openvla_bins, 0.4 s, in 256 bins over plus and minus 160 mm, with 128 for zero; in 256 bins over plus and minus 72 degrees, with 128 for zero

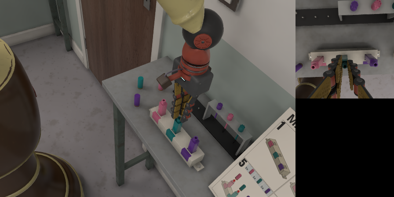R 94 42 786, -6 65 75, 54 66 -53, 11. Base. Camera 729, 7 -65 -76

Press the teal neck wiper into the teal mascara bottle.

128 129 129 128 128 128 36 128 128 128
